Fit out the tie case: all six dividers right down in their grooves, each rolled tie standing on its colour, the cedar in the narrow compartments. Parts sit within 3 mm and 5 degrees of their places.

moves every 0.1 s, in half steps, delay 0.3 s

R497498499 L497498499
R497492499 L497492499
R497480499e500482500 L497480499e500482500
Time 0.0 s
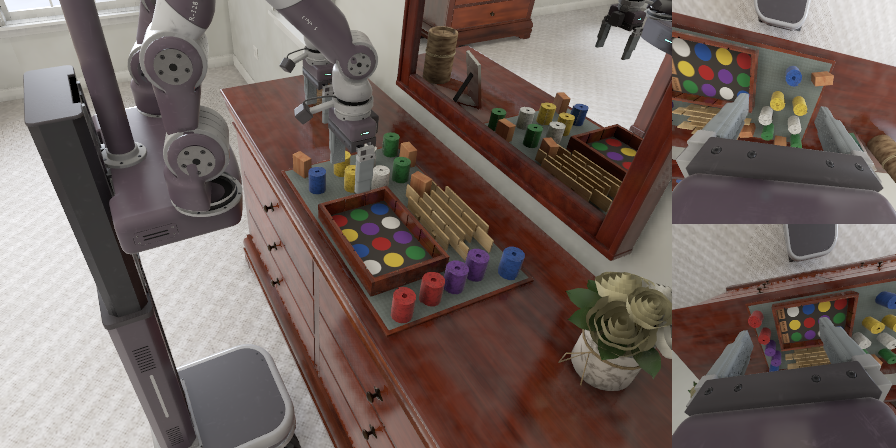C541 R508641444499600500457500590094e455539435 L491653528499600500457500590094e441549523

R497466499e503466501 L497466499e503466501
R498462501e503460501 L497462499e503460501
R496474501e503472501 L496474501e503474501
R496488501
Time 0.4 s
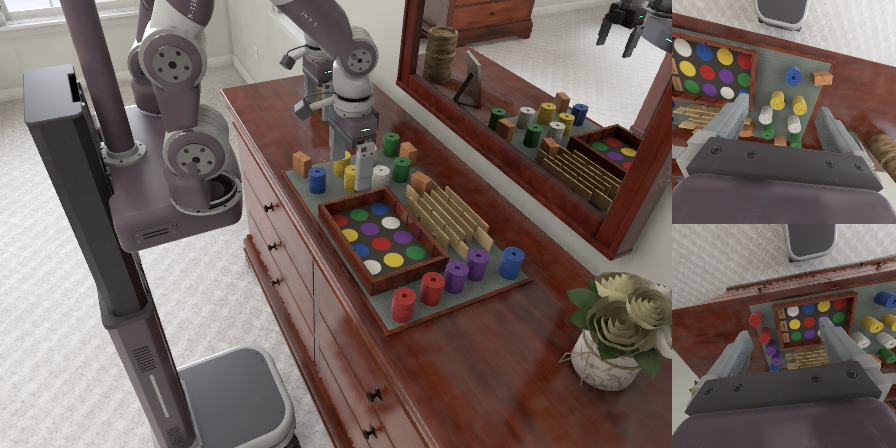C541 R508638444499600500457500590094e455538435 L492651528499600500457500590094e441548523

hold
hold
hold
hold
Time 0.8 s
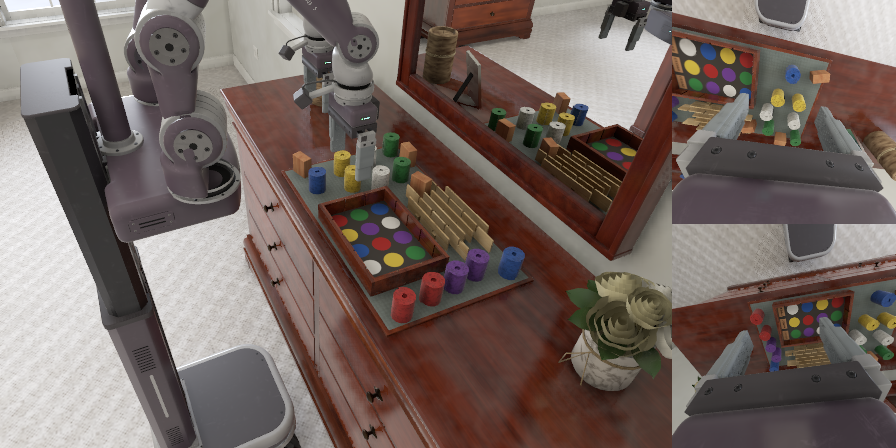C541 R508634444499600500457500590094e455532435 L491646528499600500457500590094e441542523

R497498499 B500500499
B501499494
B501498485
B502496475
B502495467
B503494459
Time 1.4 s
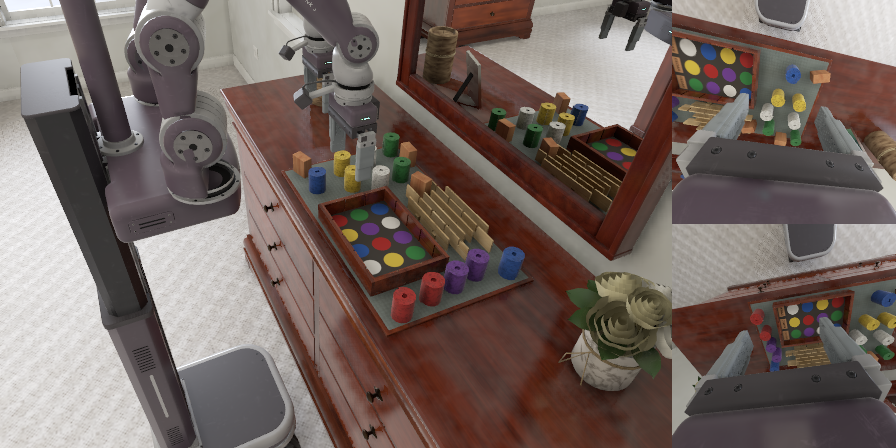C541 R508634443499600500457500590094e455532435 L492646528499600500457500590094e441542523

B504493451
B504492443
B505491436
B505490430
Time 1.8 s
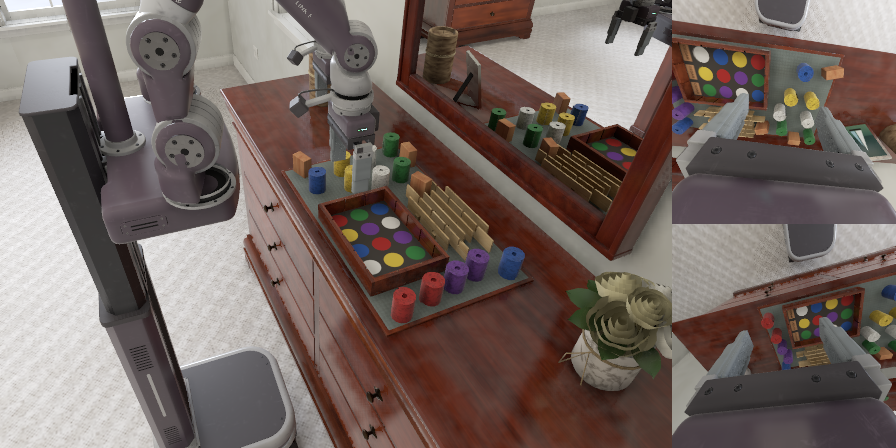C541 R507634433499600500466500594094e453532429 L498646519499600500466500594094e448542518

B505489426
L499498498 B505488421
B506487418
B506487416
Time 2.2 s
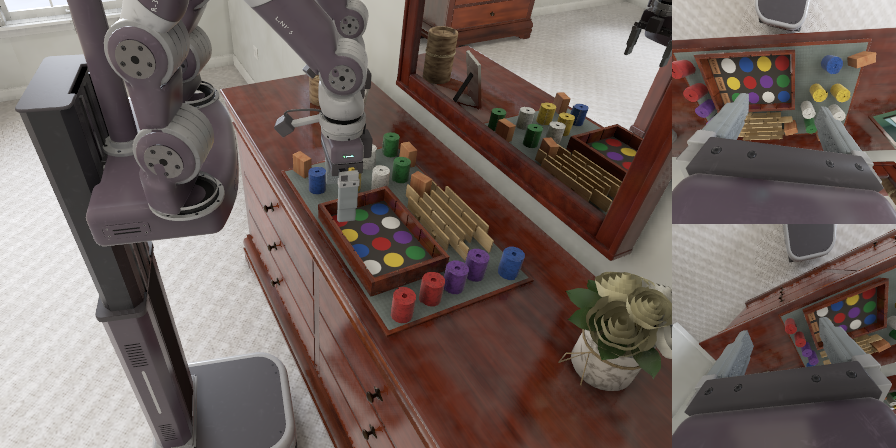C541 R502634413499600500483500599094e449532419 L509646499499600500483500599094e459542508

B506487414
B506487413
B506487415
B506488417
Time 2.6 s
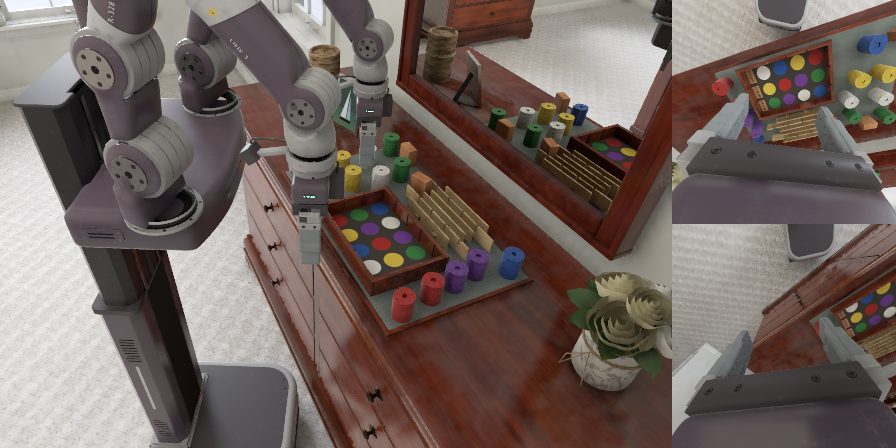C541 R490634389499600500507500600094e440532407 L518646471499600500507500600094e471542491

B506488419
B505489422
B505489427
B505490433
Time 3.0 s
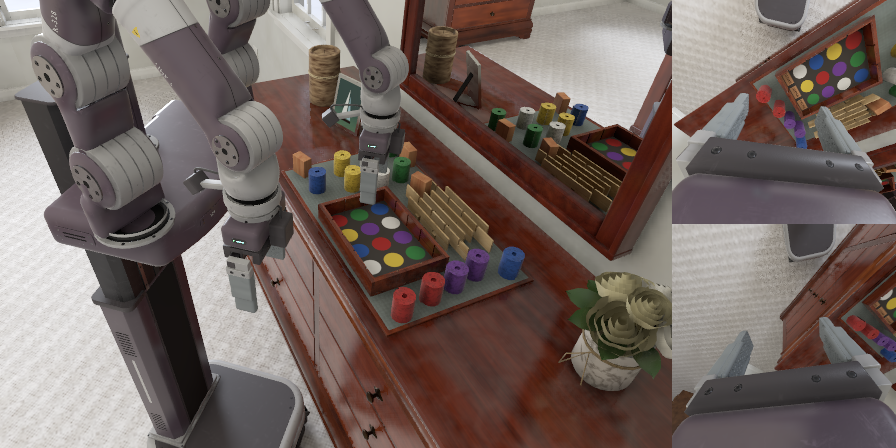C541 R473634367499600501531500595094e428532397 L519646440499600500531500595094e479542471

B505491439
B504492446
B503493453
B503494462
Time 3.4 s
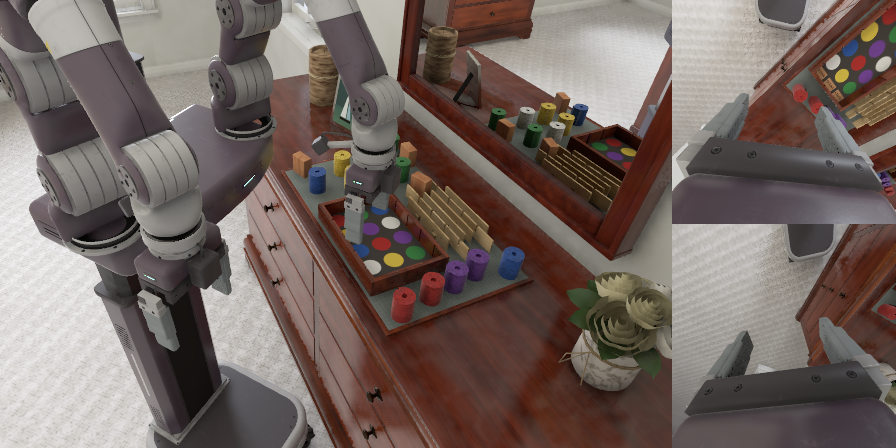C541 R453634352499600501551500586094e416532391 L514646413499600501551500586094e481542452

B502496470
B501497479
B501498488
hold
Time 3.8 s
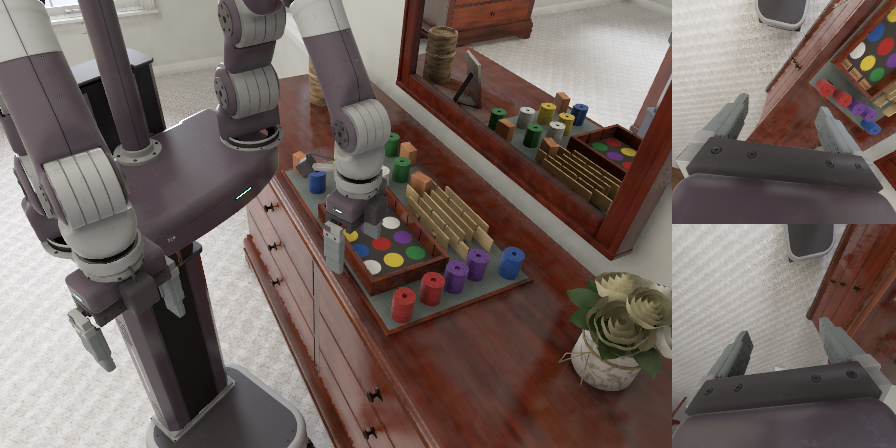C541 R439634345499600501562500578094e408532389 L508646397499600501562500578094e481542440

hold
hold
hold
hold
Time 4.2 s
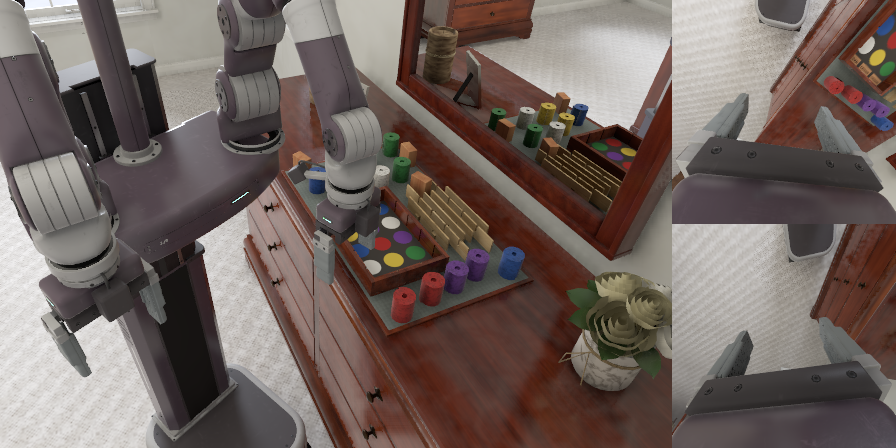C541 R434634343500600501565500576094e405532388 L505646392500600501565500576094e480542436

hold
L506504515500502500473
L517512532500504500460
L531524559500506500460
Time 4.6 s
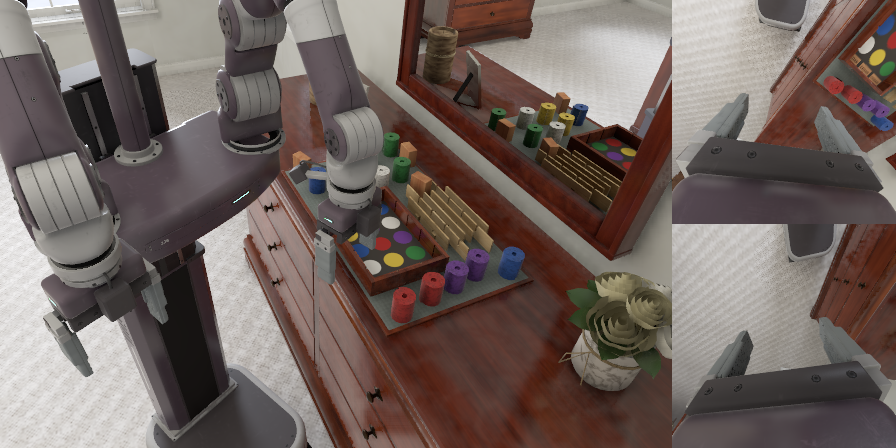C541 R435634343499600501565500576094e406532388 L506646392499600501565500576094e480542436

L545534583500508500460
L555542598499510498464
L558546606499512498500
L559546607502512499500
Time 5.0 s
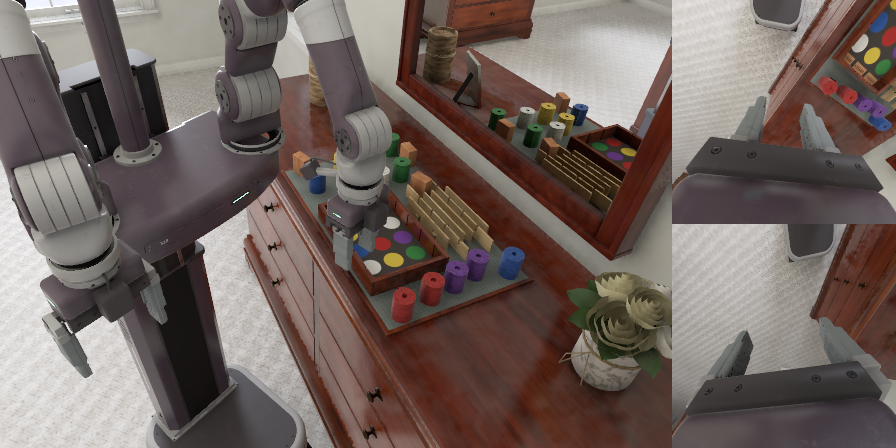C541 R434634343499600501565500576094e406532388 L510650400499600501568500574035e483542438

L559546610502512499500
L558546608502512499500
L558546608501512497500
L559546607502512496500
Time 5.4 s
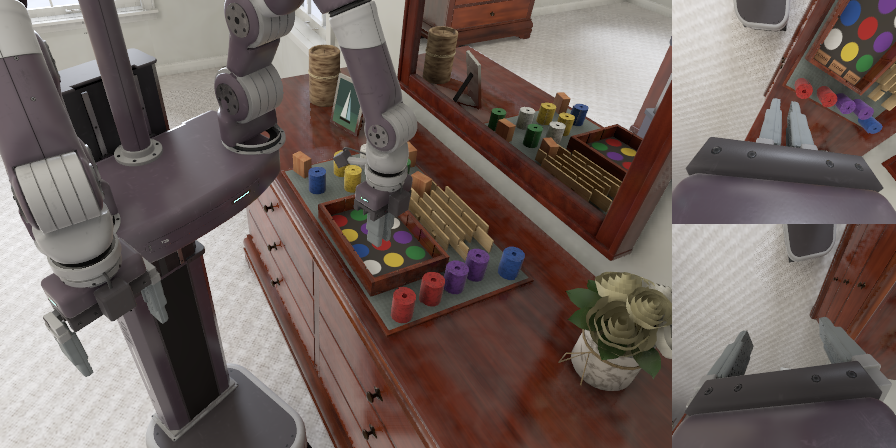C541 R435634344499600501565500576094e406532388 L522660421499600500574501568013e492544445

L559546610503512498500
L559546610502512499500
L561546609502514499500
L559546607503512498500
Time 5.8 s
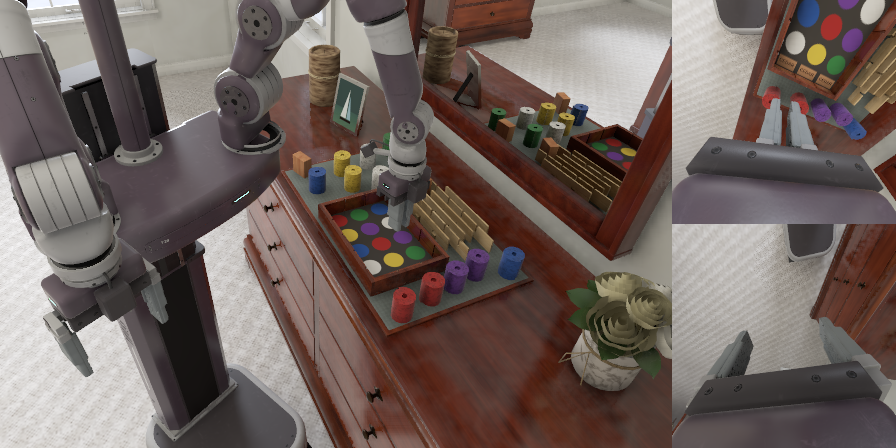C541 R435634344499600501565500576094e406532388 L535670443499600499579501561013e504549453

L558546608502512496500
L558546608501512497500
L557546607502512499500
L559546607503512498500
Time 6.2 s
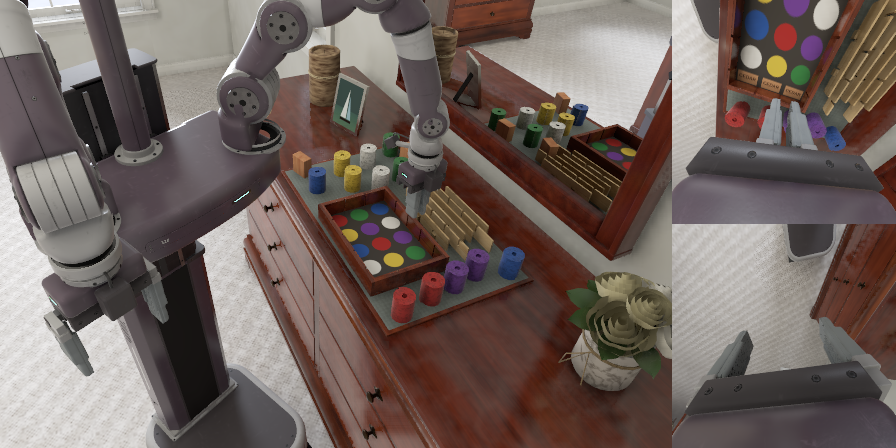C541 R435634344499600501565500576094e406532388 L547679464499600499584502554013e516558466

L557546604503512498500
L547546589502510499500
L535546568501508497500
L522548543502506496500
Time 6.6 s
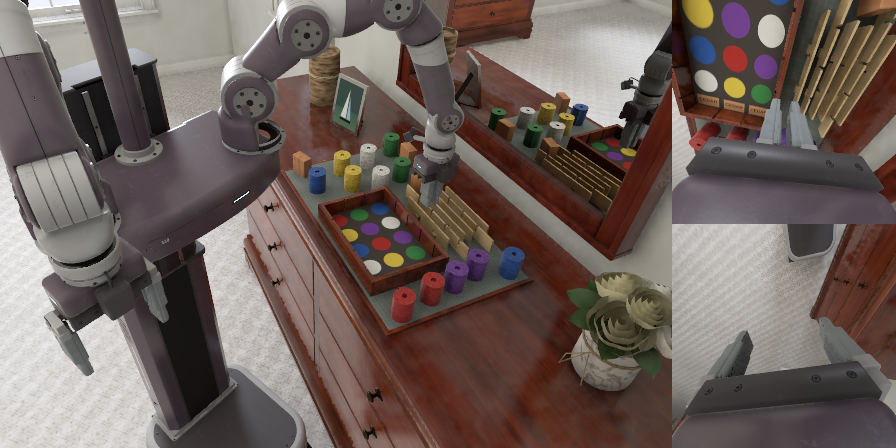C541 R435634344499600501565500576094e406532388 L560689486499600499589502546013e525570480

L512548521
L503544508
L500534500502500499500
L499518498
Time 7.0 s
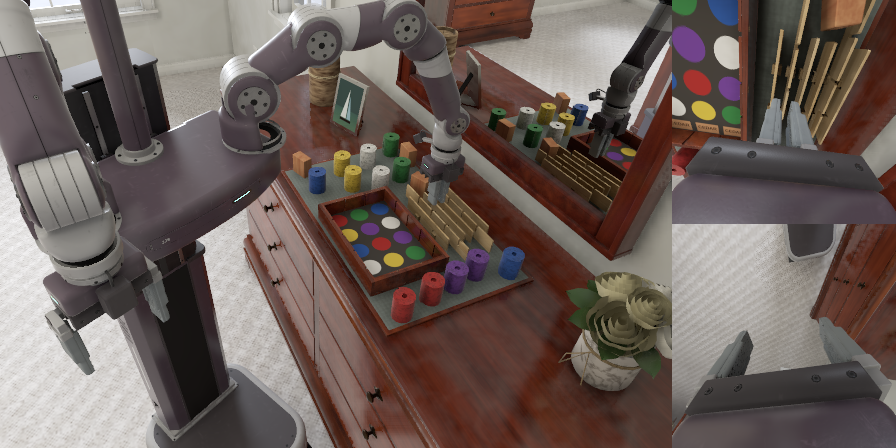C541 R435634344499600501565500576094e406532388 L567700499499600499591501542013e530583490

hold
L498498501
hold
hold
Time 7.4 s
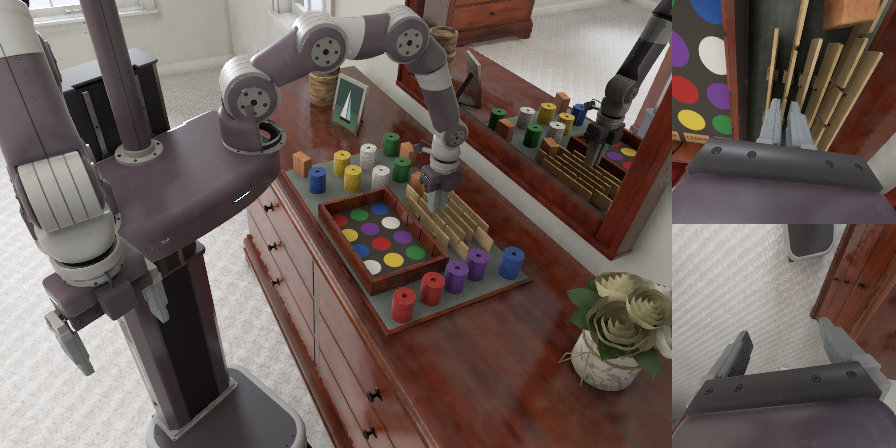C541 R435634344499600501565500576094e406532388 L567706499499600500591501541013e532589490

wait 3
L494496499
hold
hold
L497496499
hold
L499500498
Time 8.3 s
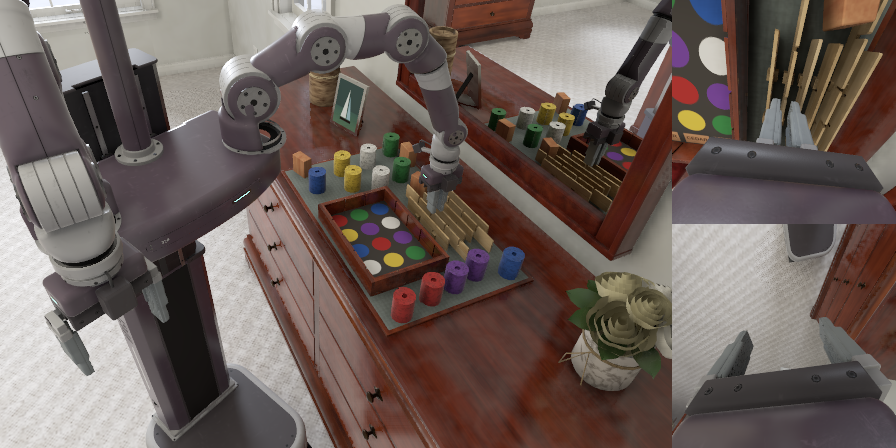C541 R435634344499600501565500576094e406532388 L567706499500600500591500541013e532589491

L500512493
L502524489
L503530491
L502530496
L499518498
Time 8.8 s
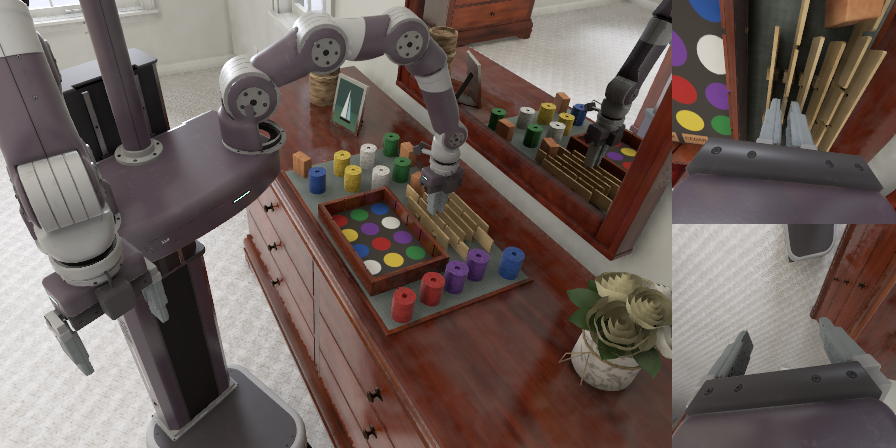C541 R435634344499600501565500576094e406532388 L567708498499600500591501541013e532590490

L497506499
hold
L496496501500500500487
hold
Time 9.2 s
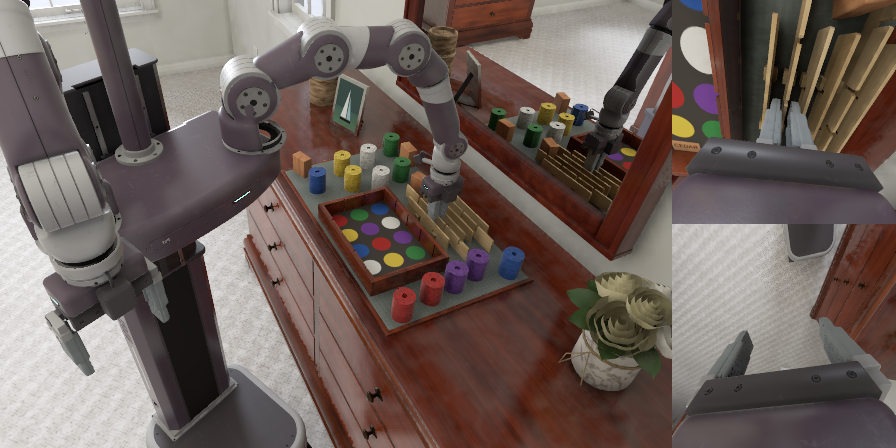C541 R435634344499600501565500576094e406532388 L568713497499600500591501541013e534596490

hold
hold
L497498499
hold
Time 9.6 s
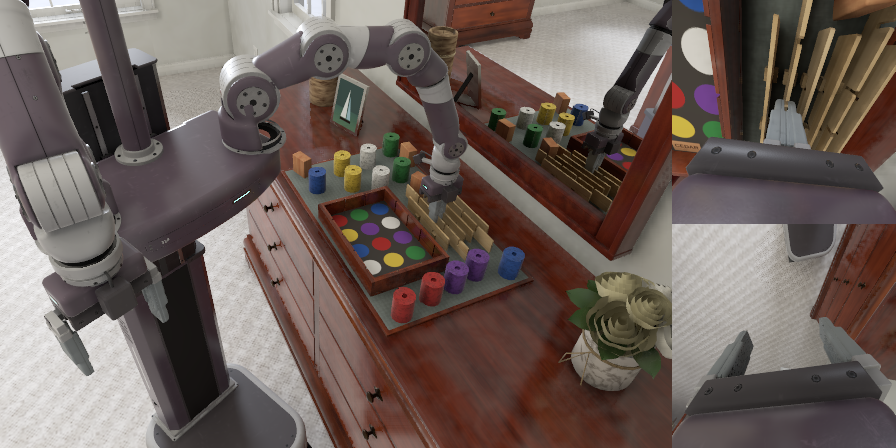C541 R435634344499600501565500576094e406532388 L568713497499600500591501541003e534596490

hold
L497482499
L497460499
L496426498
L487404495
L452418480
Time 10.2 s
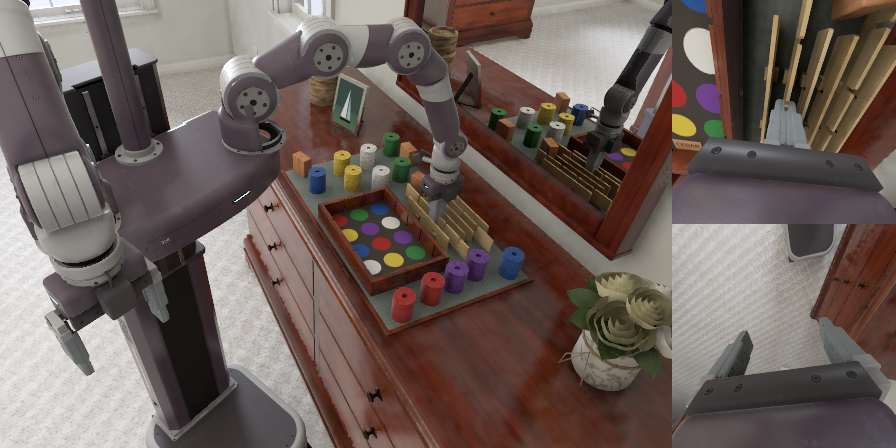C541 R435634344499600501565500576094e406532388 L568711497499600500591501541003e534595490

L413448463
L390476450501500502500
L386492447
L402510456
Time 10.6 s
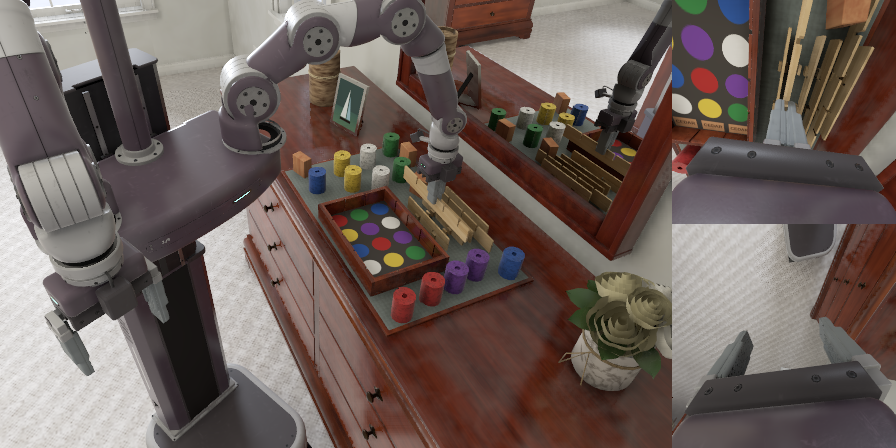C541 R435634344499600501565500576094e406532388 L562695495500600500591500542003e529579488

L426522466
L456530482498500501500
L479532490
L492520498
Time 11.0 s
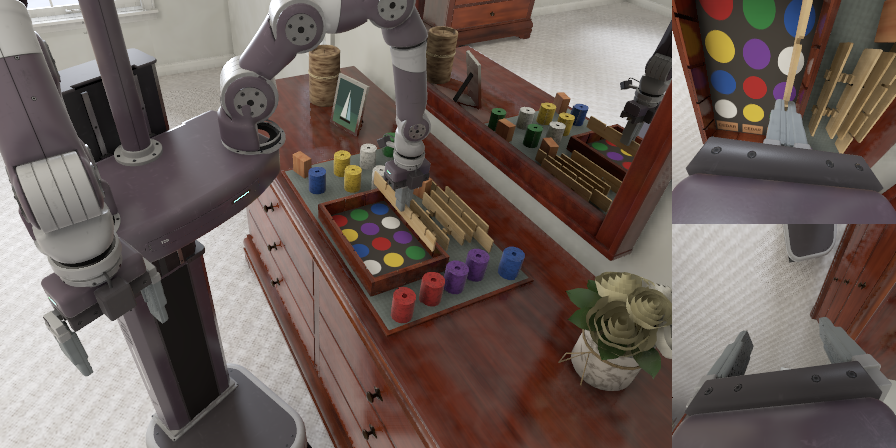C541 R434634344499600501565500576094e406532388 L541695485500600501591500542003e523570483

hold
hold
hold
hold
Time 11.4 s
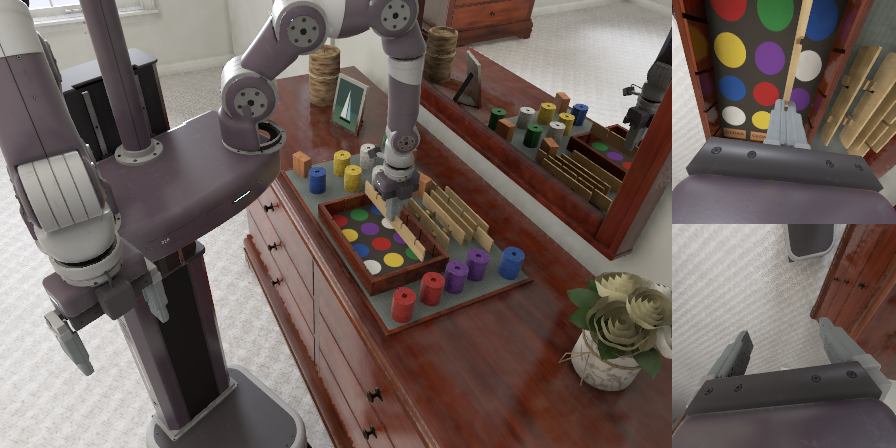C541 R435634344499600501565500576094e406532388 L537700484499600500591500542003e524574482

hold
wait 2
L500504500
L499506498
L496504498499500498500
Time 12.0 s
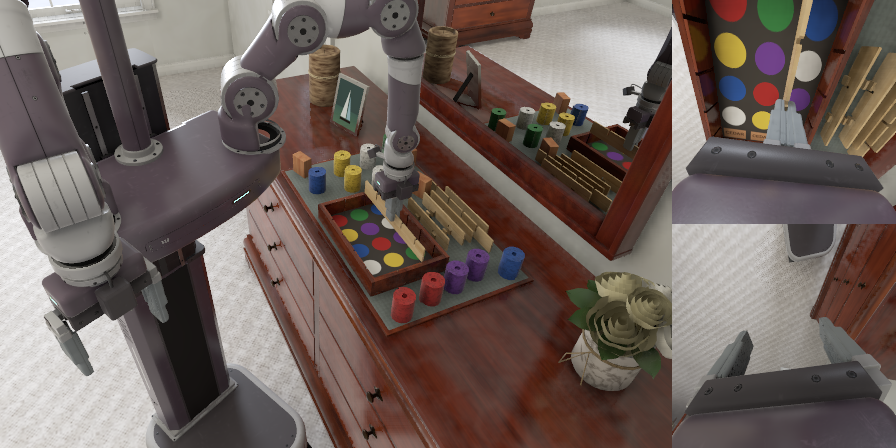C541 R435634344499600501565500576094e406532388 L537700484500600500591500542003e524574482

L494500499
L492502498
L491502497500500500500
L493502497
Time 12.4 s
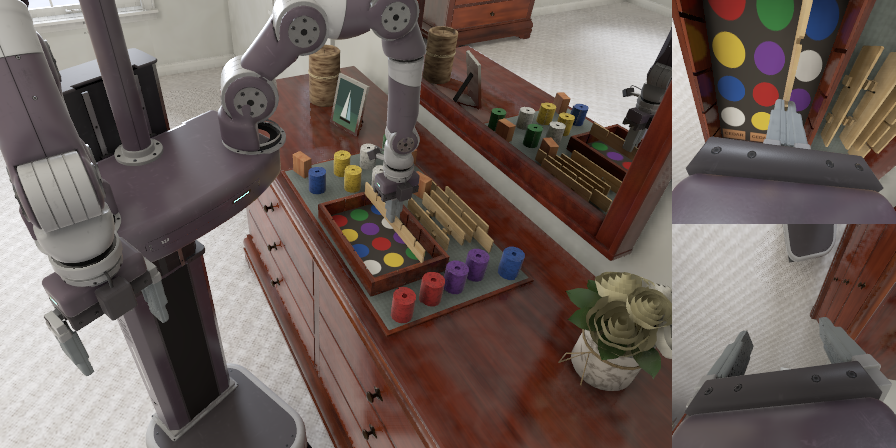C541 R435634344499600501565500576094e406532388 L537701484500600500591500542003e525575482

L494504499
hold
hold
L496500498
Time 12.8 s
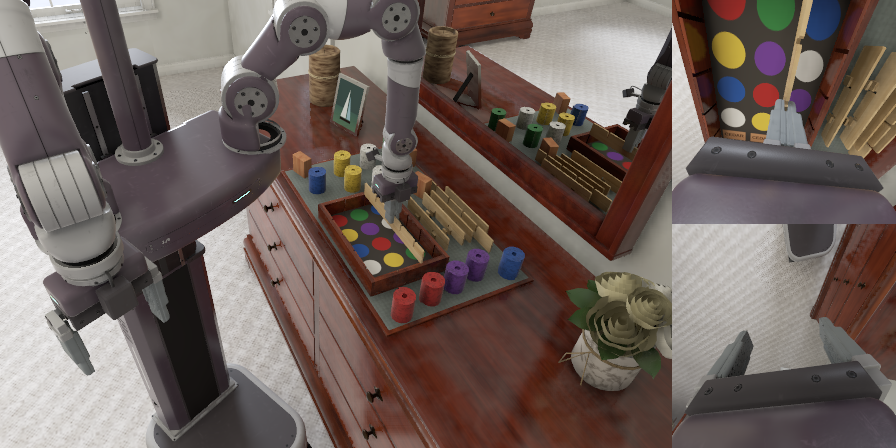C541 R435634344499600501565500576094e406532388 L537702483501600500591499541003e525575482

hold
hold
L497512499
L497524499
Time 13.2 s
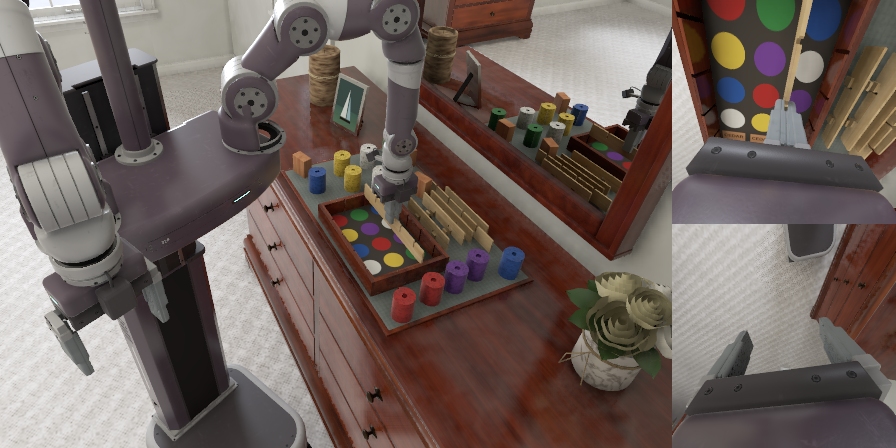C541 R435634344499600501565500576094e406532388 L537702484500600500591500542003e525576482

L497534499
L497536499
L500528500
L500516500
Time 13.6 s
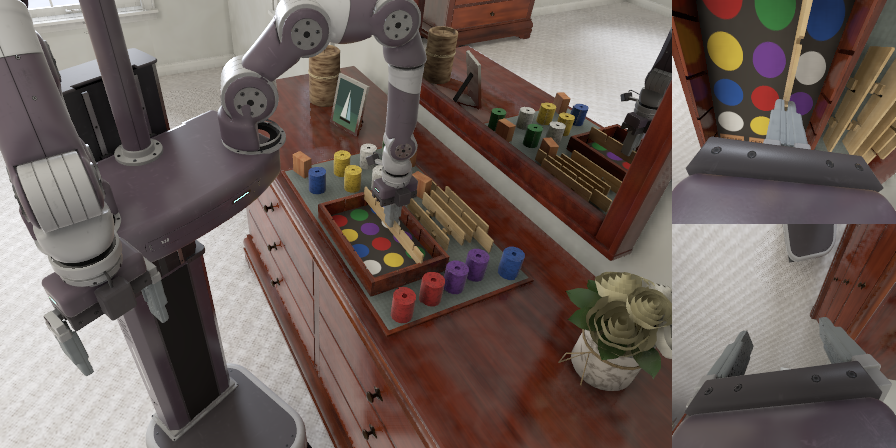C541 R435634344499600501565500576094e406532388 L537705484500600500591500541003e526579482

L497506499
L497502499500500500510
hold
hold
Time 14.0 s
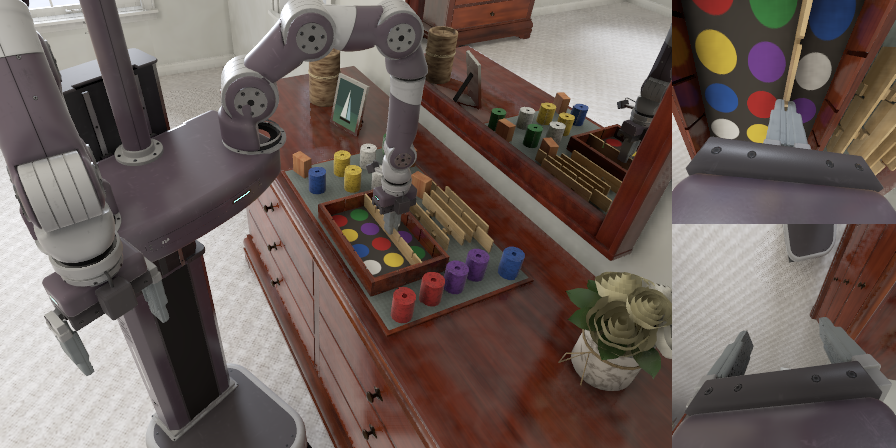C541 R435634344499600501565500576094e406532388 L537711484500600500591500541003e528584483

hold
hold
hold
hold
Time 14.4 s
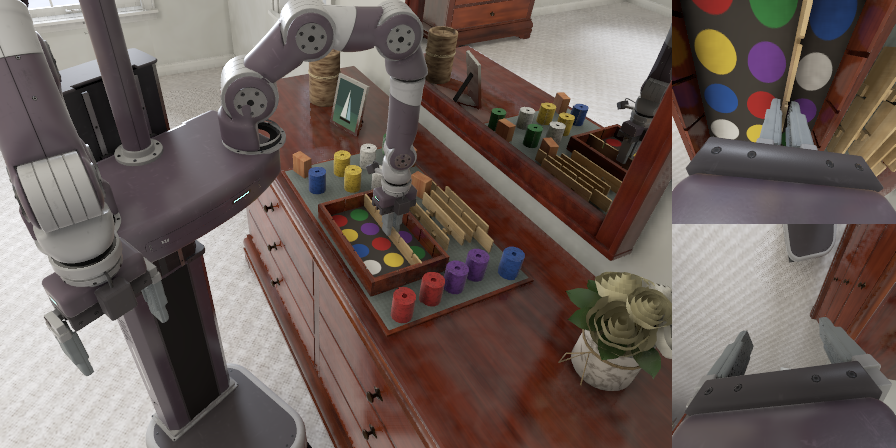C541 R435634344499600501565500576094e406532388 L537711484500600500591500541013e528585483

hold
hold
hold
hold
hold
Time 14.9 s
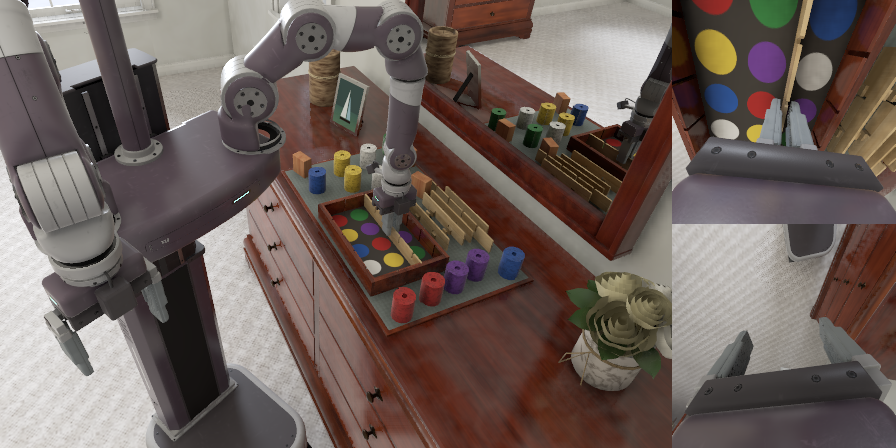C541 R435634344499600501565500576094e406532388 L537711484500600500591500541013e528585483

hold
Re500502500 L497454499e494456499
Re500504500 L505416504e492420498
L540424519502500499500e492436506
L573462535503500501500e502482513
L598486547e513516523
L606494551498500501500e519530528
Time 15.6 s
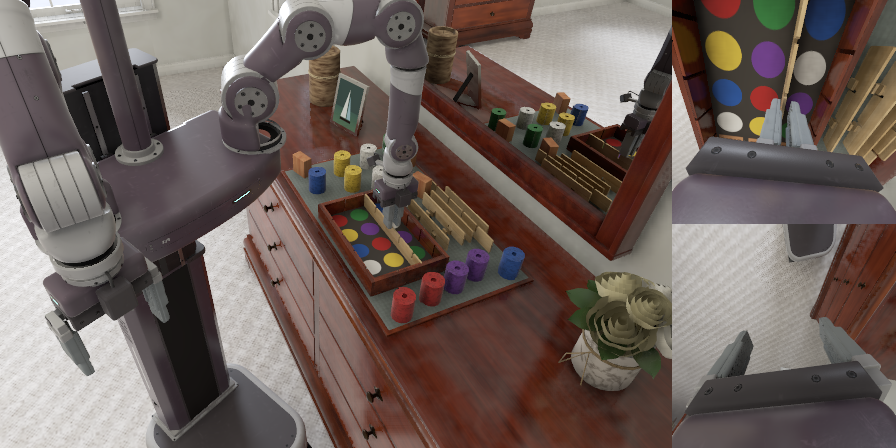C541 R435634344499600501565500576094e406533388 L538703484500600500591500541013e527577483

L607498550e522540528
L606498548
L601498547
L593500543501498497500
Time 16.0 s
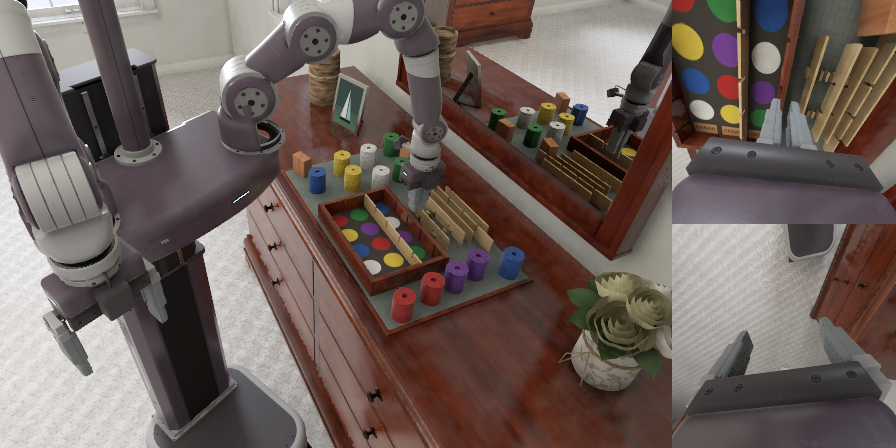C541 R435634344499600501565500576094e405533388 L556698492499600500591501541013e529577486

L570514534
L546528521
L524534510
L509528503
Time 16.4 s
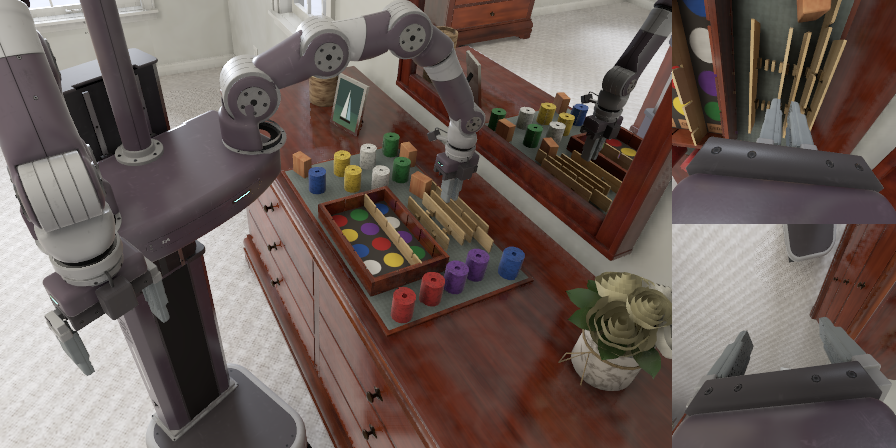C541 R435634344499600501565500576094e405533388 L577699502499600500591501542013e534589491

L500516500
L497504499
hold
hold
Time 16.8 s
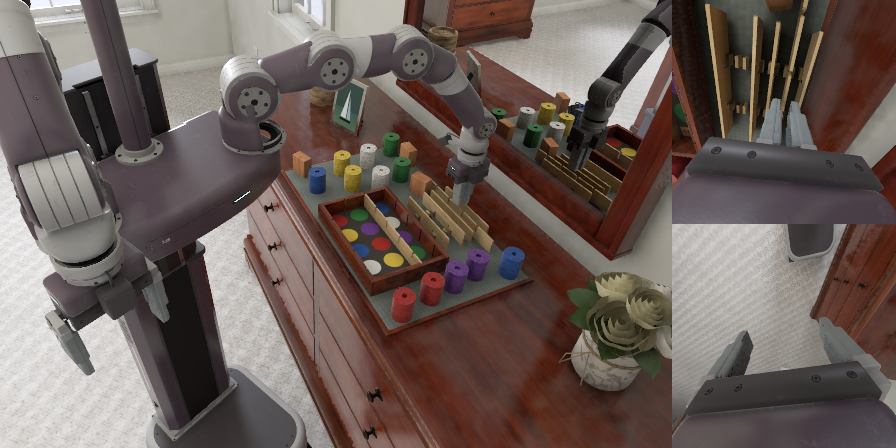C541 R435634344499600501565500576094e405533388 L585705505499600500591501542013e536600492

hold
L497514499
L497528499
L497534499
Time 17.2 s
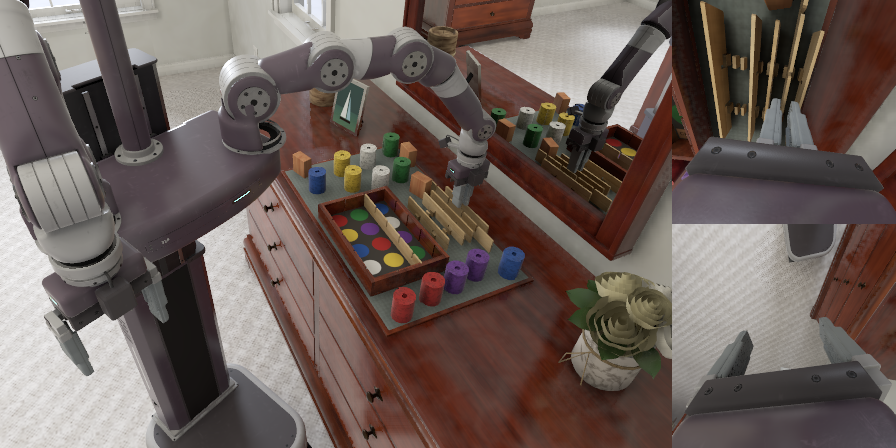C541 R435634344499600501565500576094e405533388 L585706505500600500591500542013e536600492

L497530499
L497518499
hold
hold
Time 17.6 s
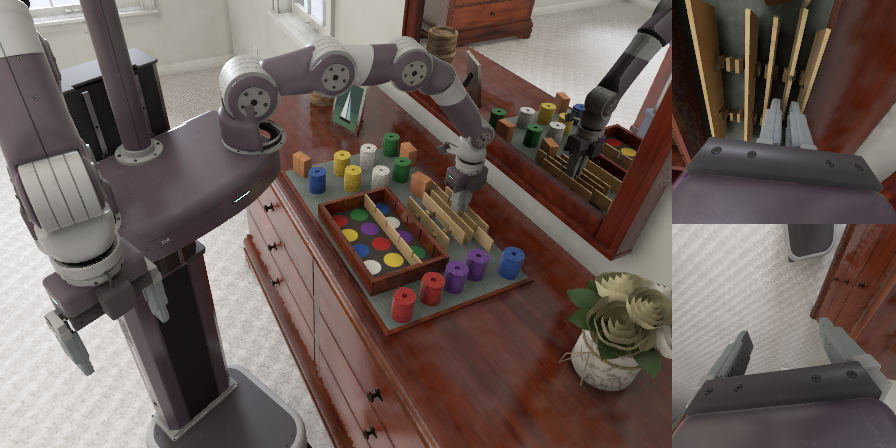C541 R435634344499600501565500576094e405533388 L585712505499600500591501542013e536605492

L496496501500500500487
hold
L497498499
hold
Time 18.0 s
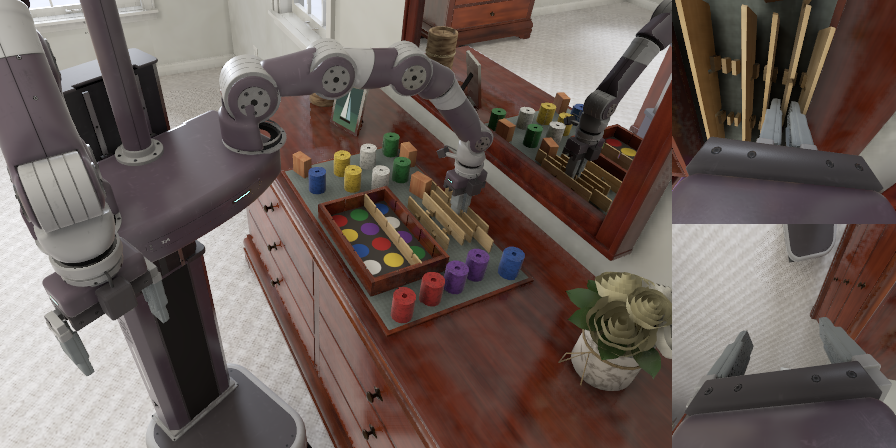C541 R435634344499600501565500576094e405533388 L585713505500600500591500542013e536607492

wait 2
L497482499
L497462499
L497428499
L491406497500496500500
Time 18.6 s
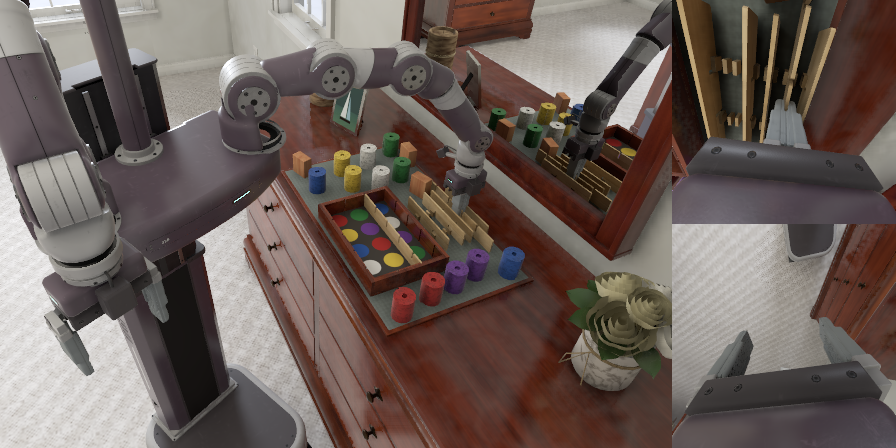C541 R435634344499600501565500576094e405533388 L585713505499600500591501542003e536607492

L473416489498466501500
L452444480498432501500
L435474472498408501500
L430490468498398501500
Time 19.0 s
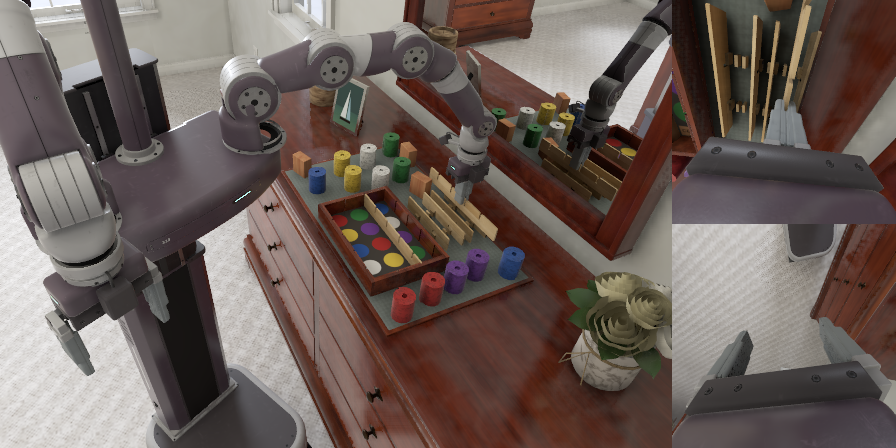C541 R435634344499600501565500576094e405533388 L584701504500600500590500543003e535595492

L426498466498394501500
L426498466499394503500
L424496467499394503500
L425496469500396500500
